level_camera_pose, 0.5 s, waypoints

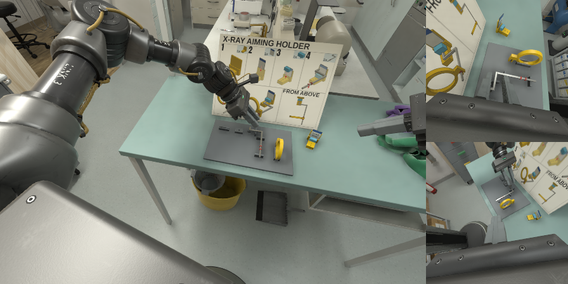R 326 297 284, -61 70 37, 52 0 85, 0. L 150 473 497, 67 73 -15, -22 0 -98, 23. Camera 547, 0 77 64, 100 0 0
R581574321439570537552500585000 L538618374567573485478500402023

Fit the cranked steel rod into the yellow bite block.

R582575321440571537552500585000 L539628374567573485477500403023
